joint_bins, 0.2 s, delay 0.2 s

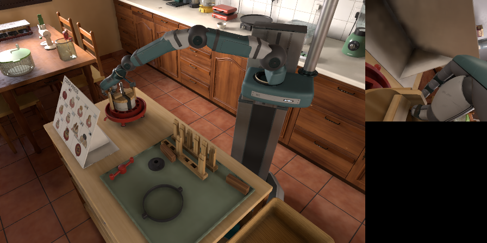R joints 75 69 49 15 -42, 251 -782 995, -32 -36 -87, 73 -68 1, 7, tips 15 32 125, 15 63 126, 6 44 69. Torso joints 748. Base. Camera 1168 11 1715, -72 -29 -63, -36 93 -2

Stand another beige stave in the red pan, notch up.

128 122 130 132 128 17 128 128 128 128 128 128 128 128 128 128 128 128 128
